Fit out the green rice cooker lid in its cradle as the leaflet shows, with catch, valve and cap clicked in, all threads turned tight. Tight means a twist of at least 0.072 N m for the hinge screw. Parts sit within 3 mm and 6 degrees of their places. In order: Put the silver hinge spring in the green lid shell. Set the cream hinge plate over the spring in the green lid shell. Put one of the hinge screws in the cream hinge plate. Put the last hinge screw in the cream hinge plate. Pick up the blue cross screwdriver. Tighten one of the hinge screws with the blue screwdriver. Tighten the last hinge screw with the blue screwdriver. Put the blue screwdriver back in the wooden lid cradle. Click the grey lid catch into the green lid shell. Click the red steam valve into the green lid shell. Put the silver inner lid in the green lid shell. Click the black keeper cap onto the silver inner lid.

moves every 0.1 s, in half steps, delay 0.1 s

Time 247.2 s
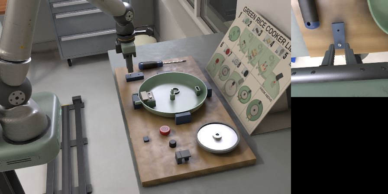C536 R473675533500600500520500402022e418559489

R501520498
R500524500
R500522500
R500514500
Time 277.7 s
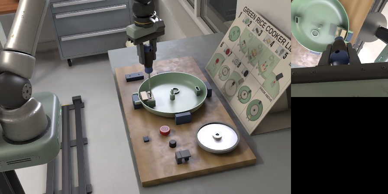C536 R492640488499600499424499435032e411576527

R500498500500388500500e482454442
R500500500500388500500
R500500500500390500500
R501498498500390500500e490466438
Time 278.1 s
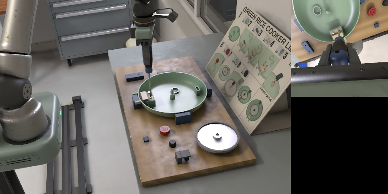C536 R493640489500600499501499400032e407565514

R500500500500390500500
R500500503498392499500
R501498498498392499500e495478448
R500500500500390500500
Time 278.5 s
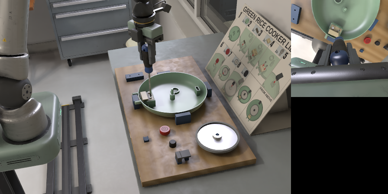C536 R493640488501600499576498435032e405558499

R499500502502390501500e500488459
R500498500500390500500
R502500501500390500500
R500500500500390500500e503494477
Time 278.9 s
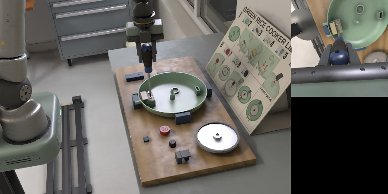C536 R493639489501600500599499514032e405555490

R500500500500390500500
R500500500500398500500
R501500498500436500500
R500498500
